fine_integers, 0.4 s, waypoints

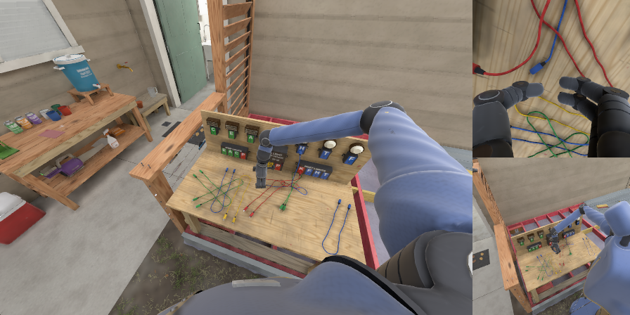R 698 -295 49, 1 1 -100, -98 18 0, 24, tips 0 -24 158, 15 22 160, -15 23 160. Camera 137 -24 912, 68 -15 -72, -21 -98 0
69809,-29504,4909,-20050,24011,111,2410,0,-2416,15835,1517,2231,15982,-1517,2255,16031

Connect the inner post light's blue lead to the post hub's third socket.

70183,-32427,4723,-11257,29238,121,2406,0,-2306,15878,1517,2259,15996,-1517,2280,16041
